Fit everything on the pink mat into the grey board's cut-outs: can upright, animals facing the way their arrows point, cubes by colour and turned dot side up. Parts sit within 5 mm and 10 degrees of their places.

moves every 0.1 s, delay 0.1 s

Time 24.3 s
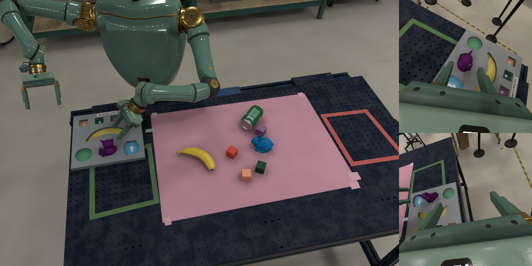C551 R337746484513568428401500483110e295693586 L417766468437570465452500588056e512753519

R472496515500502501500 L545494513501496499500
R476497515e494524525 L541495512501496499529
R478499515501502500500e499504524 L542496511502496499500
R477499518 L545496511502496498500
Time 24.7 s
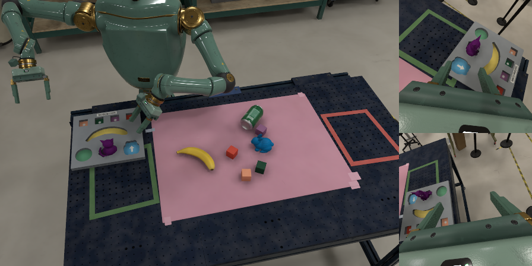C551 R326745491511568427401500485110e293701597 L435763473440571463447500585085e528751525

R473500521501502501500 L550496509501496498500
R471500524501503500500 L553496506501495499500
R470502526500503500500 L556497502502495499500
R471503527500503500500 L557498500502495498500
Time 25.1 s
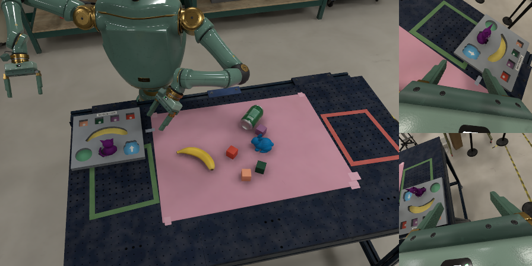C551 R314745501508568427401500489110e297690610 L457761476444572460441500581085e544747536

R473504528 L558499500501495498500
R474505529501502500500 L558500502501495499500
R476506529501503500500 L557501505501495499500
R477508529500503500500 L556501508501495498500
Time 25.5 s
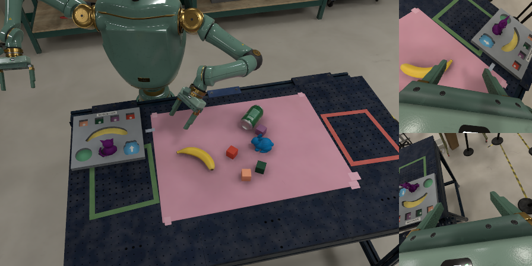C551 R303747513505568427400500493110e302686621 L481761476448573457436499576085e558739552

R480508528500502500500 L556502512501495498500
R483508525501502500500 L555503516501496499500
R487506520 L553503520501496499500
R492505514500501501500 L551504522502496499500
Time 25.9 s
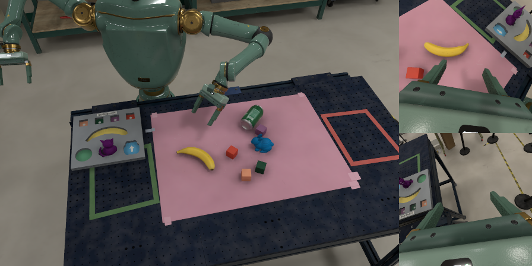C551 R296750524503568427400500496110e305689631 L504763483452575454431500572085e567716570

R495503508 L549504524502495499500
R498502503 L550505527501494499500
L549506530501494499500
L548508531501494499500
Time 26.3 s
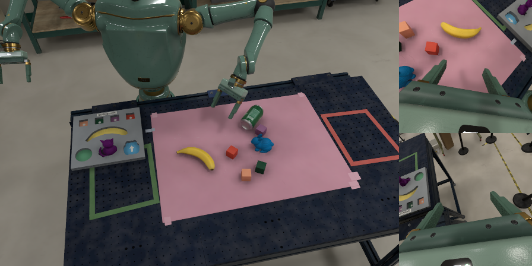C551 R294751526502568426400500497110e306689632 L524765494457576452425500566085e565693584

L547509529502495498500
L548511526502495498500
L549511522502495499500
L548511517501495499500
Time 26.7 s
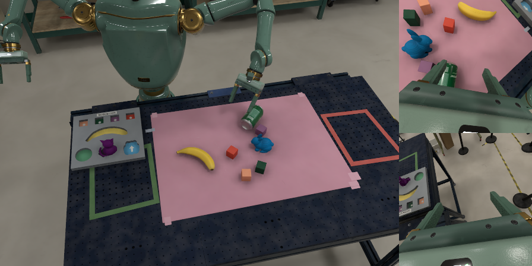C551 R294751526502568427400500497110e306689632 L545769505463578450420501560085e563691596

L542510513501496499500
L530508509501497499500
L518504505
hold
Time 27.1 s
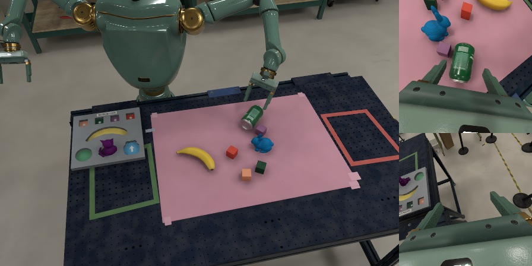C551 R294751526502568427400500497110e306689632 L559772509466579448417501556085e564694599

hold
L500500500
hold
L500502500
L499505499
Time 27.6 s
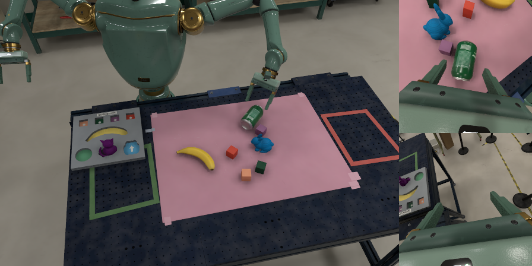C551 R294751526502568427400499497110e306689632 L559772509466579449417501556085e564694599

L499510497
L498517495
L496523493
L495527492
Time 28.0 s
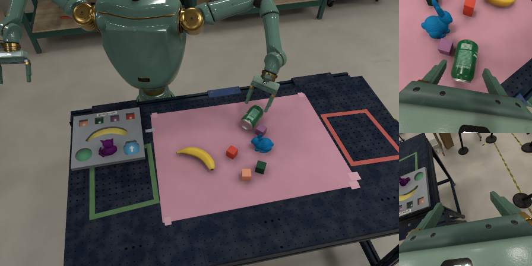C551 R294751526502568427400499497110e306689632 L558778507466579449418501557085e565697595

L495527492
L495524493500500500500
L496518495
L498512498
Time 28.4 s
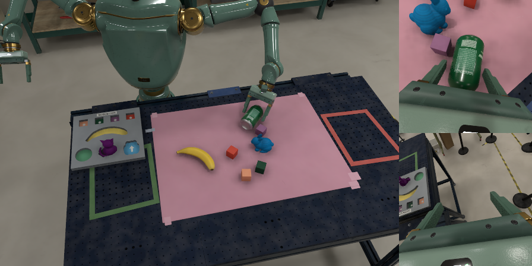C551 R294751526502568427400499497110e306689632 L556789504465579449418501557085e567703590

L499506499
hold
hold
hold
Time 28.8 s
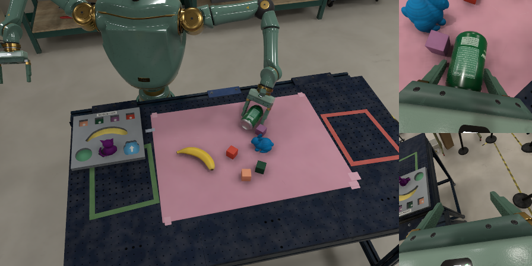C551 R294751526502568427400499497110e306689632 L556791503466579449418501557085e567704589

L501499500500500500475
hold
L500500500
hold
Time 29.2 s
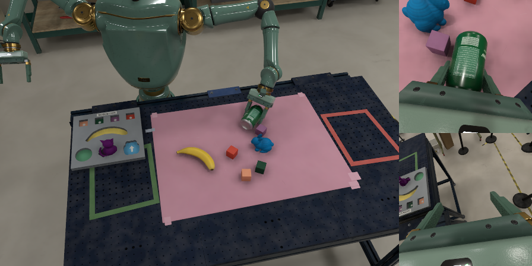C551 R294751526502568427400499497110e306689632 L556791503466579449418501557065e567704589

hold
L500500500500500500495
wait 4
L499500499
hold
hold
hold
L500494500
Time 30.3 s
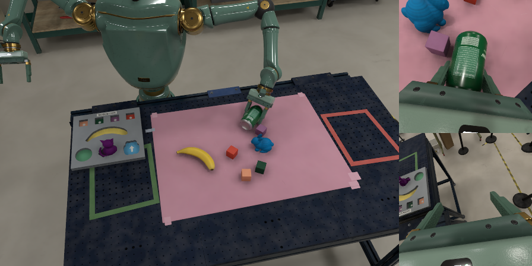C551 R294751526502568427400499497110e306689632 L556791503466579449418501557065e567704589

L500487500
L500477500
L499469500500501500500
L498467500498503498500
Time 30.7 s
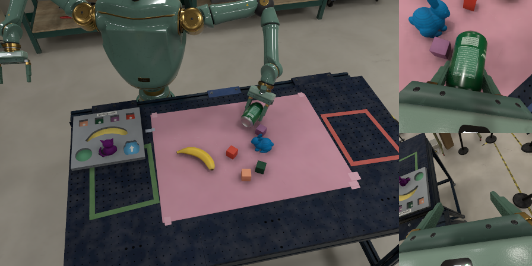C551 R294751526502568427400499497110e306689632 L555782503466579449418501557065e566699591

L497472499496505496500
L494478498494509494500
L491484497492512492500e499500508
L489487496491514490500
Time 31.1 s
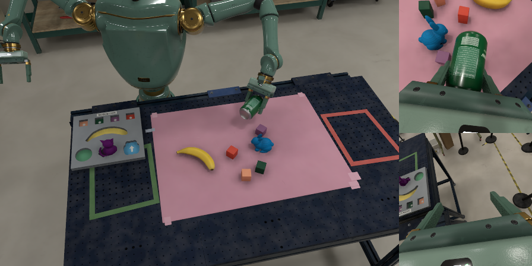C551 R294751526502568427400499497110e306689632 L553773502467578447426513566065e565696595

L487489496491515490500
L486490496491514490500
L485490495490514490500
L484490495490514490500
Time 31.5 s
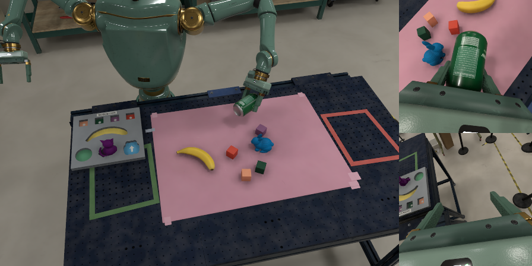C551 R294751526502568427400499497110e306689632 L547769501467575443444533576065e565696597

L483491494490515490500
L482491493490514490500
L482491491491514489500
L484491489491514489500
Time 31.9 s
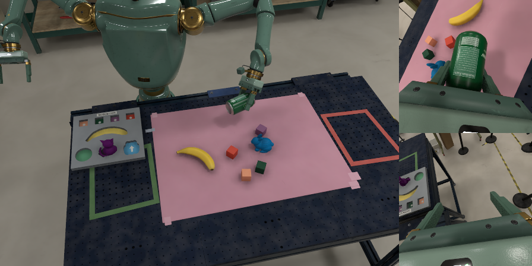C551 R294751526502568427400499497110e306689632 L540765498466572440467551579065e565696597

L485492486490514490500
L485492483490514490500
L484492482490514490500
L481493481491514490500
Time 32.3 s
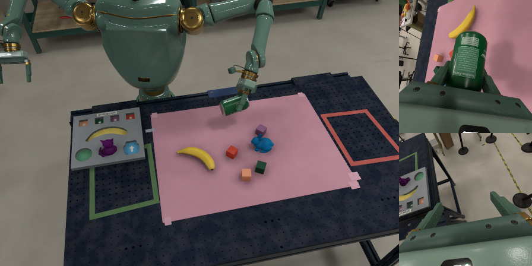C551 R294751526502568427400499497110e306689632 L534761491465569437492565576065e566698592

L479493481491514490500
L477493480490514490500
L474493479490515490500
L471493479490514489500
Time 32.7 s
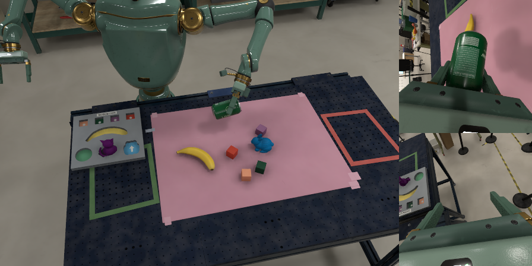C551 R294751526502568427400499497110e306689632 L524759482461566435518574565065e567703584

L468494478490514489500
L464494479490514490500
L462495479491514490500
L458495480491514490500
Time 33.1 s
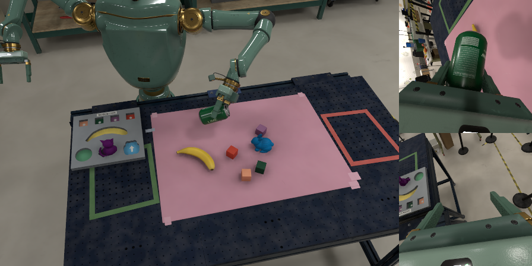C551 R294751526502568427400499497110e306689632 L509757473458563435542577548065e567714572

L454495481490514490500
L450495484490514490500
L448495486490514490500e482528459
L445496489490514489500
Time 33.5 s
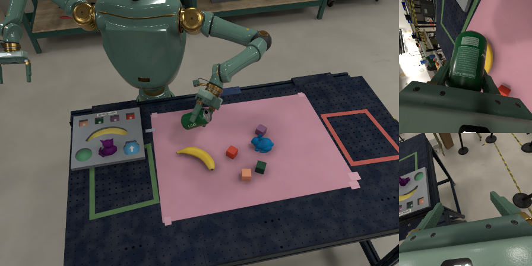C551 R294751526502568427400499497110e306689632 L489755466454561435561574527065e562729556

L443496492490514489500
L442496497490514490500
L443496500490514490500
L443497504491514490500
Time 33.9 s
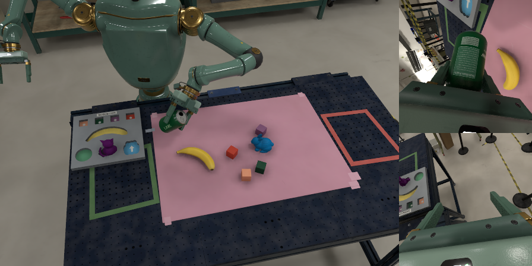C551 R294751526502568427400499497110e306689632 L464753464451559437576565503065e550736538

L444498507491514490500
L446498510491514490500
L447498511490514490500
R500499501 L448498508490514490500
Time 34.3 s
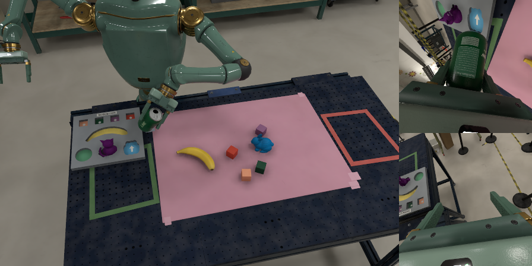C551 R294751526502568427400499497110e306689632 L441753467447559439583552479065e537738525

L447499503491515490500
L446499496491514490500
L444499491491514490500
L444500488491514490500
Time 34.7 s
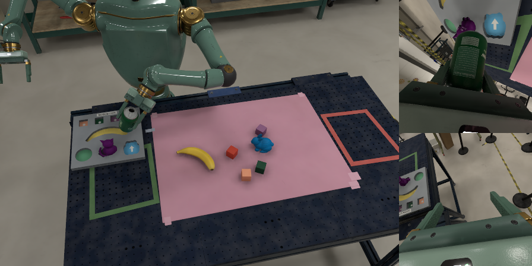C551 R294751526502568427400499497110e306689632 L418753466444559442583535456065e518735514

L444500487491513491500
L444501486491513491500
L445503486492512491500e449478489
L448509487492511492500e450476493
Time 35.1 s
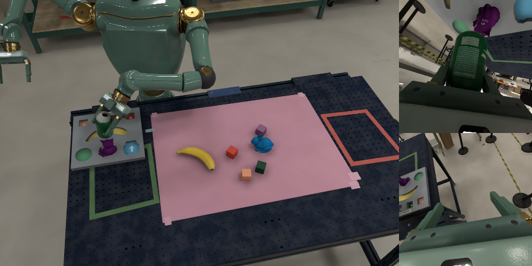C551 R294751526502568427400499497110e306689632 L394754460442561446576516437065e496729507

L451516488493511493500e452482498
L458526489494510494500e455495502
L467532491495507495500e461501505
L477529494497505497500e471505505
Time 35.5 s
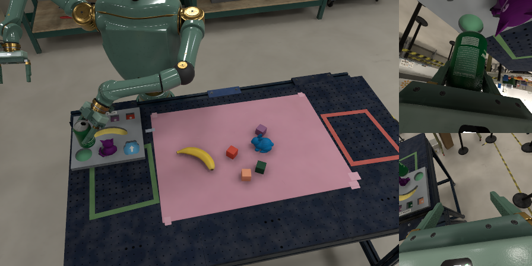C551 R294751526502568427400499497110e306689632 L376764455441562448567503426065e477724507

L486520496498503498500
L495510498
hold
hold
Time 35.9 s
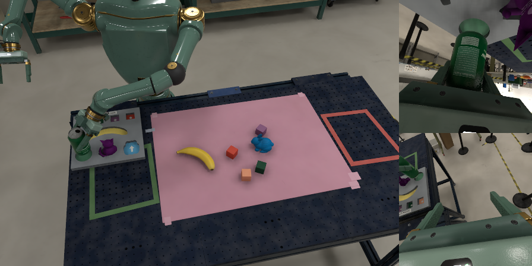C551 R294751526502568427400499497110e306689632 L372769454441562448565500424065e472726509

L501500500
L500501500
L500502499
L500504498
